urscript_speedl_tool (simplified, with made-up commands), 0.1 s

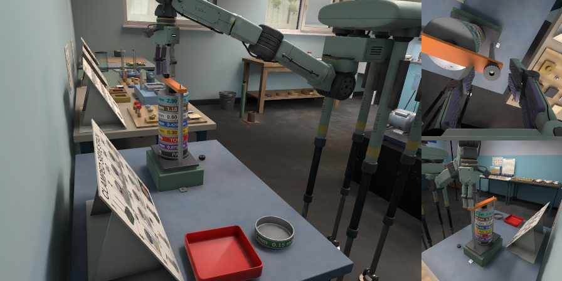R -150 156 1052, 0 100 0, -69 0 73, 56. Base. Camera 525, 2 37 93, 100 -5 0

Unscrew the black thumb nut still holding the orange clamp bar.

speedl(in_tool([0.005, -0.001, 0.009, 0.00, 0.01, 1.95]), a=5)
rq_move(135)
set_base([0.000, 0.000, 0.00])
